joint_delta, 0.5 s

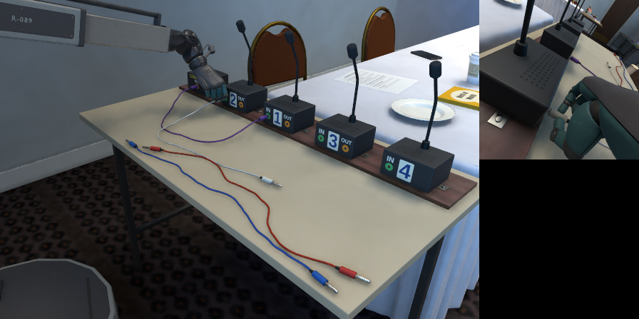R joints -26 74 272 -40 -75 115, 776 228 33, 18 4 -98, 29 -96 1, 0, tips 16 38 105, 19 57 104, 7 33 70, -8 29 64, -17 31 56. Torso joints 697. Base. Camera 355 -1045 549, 32 81 -49, 93 -37 -1

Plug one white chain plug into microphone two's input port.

R502504517504499489501t504518485i505480484m500500500r500500499l500500501
